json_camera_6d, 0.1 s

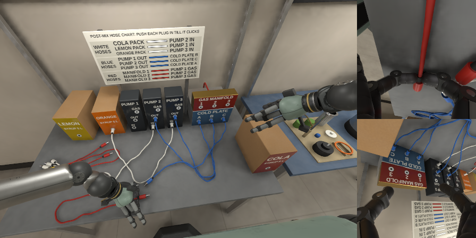R 327 -27 575, -45 14 88, -74 50 -45, 76, tips 0 -48 145, 23 103 129, 0 46 146, -23 103 129. L -180 367 661, 40 61 69, -24 -65 72, 5, tips 0 16 127, 23 -93 137, 0 -7 125, -23 -96 135. Base. Camera 739, 0 -67 -74
{"right": {"position": [0.327, -0.027, 0.575], "rotation": [0.508, 0.853, 0.123, -0.736, 0.503, -0.453], "gripper": 0.076, "thumb": [0.000, -0.048, 0.145], "index": [0.023, 0.103, 0.129], "middle": [0.000, 0.046, 0.146], "ring": [-0.023, 0.103, 0.129]}, "left": {"position": [-0.180, 0.367, 0.661], "rotation": [-0.885, 0.450, 0.119, -0.236, -0.655, 0.718], "gripper": 0.005, "thumb": [0.000, 0.016, 0.127], "index": [0.023, -0.093, 0.137], "middle": [0.000, -0.007, 0.125], "ring": [-0.023, -0.096, 0.135]}, "base": [0.000, 0.000, 0.000]}

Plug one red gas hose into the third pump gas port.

{"right": {"position": [0.327, -0.027, 0.575], "rotation": [0.507, 0.853, 0.123, -0.736, 0.503, -0.453], "gripper": 0.075, "thumb": [0.000, -0.048, 0.145], "index": [0.023, 0.103, 0.129], "middle": [0.000, 0.046, 0.147], "ring": [-0.023, 0.103, 0.129]}, "left": {"position": [-0.178, 0.366, 0.662], "rotation": [-0.885, 0.450, 0.119, -0.236, -0.654, 0.718], "gripper": 0.000, "thumb": [0.000, 0.001, 0.118], "index": [0.023, -0.090, 0.139], "middle": [0.000, 0.013, 0.113], "ring": [-0.023, -0.090, 0.139]}, "base": [0.000, 0.000, 0.000]}
